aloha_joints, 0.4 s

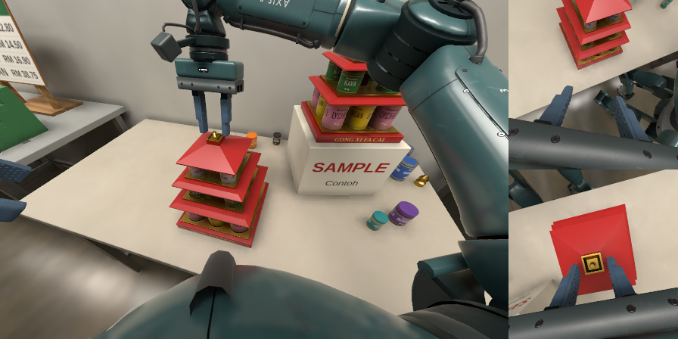R joints 113 10 -90 73 -57 100 -88, 437 13 1015, -19 9 -98, 43 90 -1, 40. L joints 122 85 -73 134 -50 91 1, 275 232 1056, 25 -43 -87, -87 -50 0, 60. Torso joints 269. Base. Head -10 44. Camera 110 -14 1200, 71 -12 -69, -17 -99 0
[2.134, 1.477, -1.282, 2.340, -0.881, 1.580, 0.018, 0.54, 1.966, 0.176, -1.579, 1.281, -0.997, 1.738, -1.529, 0.36, 0.269, 0.000, 0.000, 0.000, -0.173, 0.767]

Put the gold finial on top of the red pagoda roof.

[2.136, 1.474, -1.281, 2.339, -0.880, 1.581, 0.020, 0.54, 2.015, 0.290, -1.580, 1.369, -0.960, 1.760, -1.502, 0.36, 0.268, 0.000, 0.000, 0.000, -0.172, 0.767]
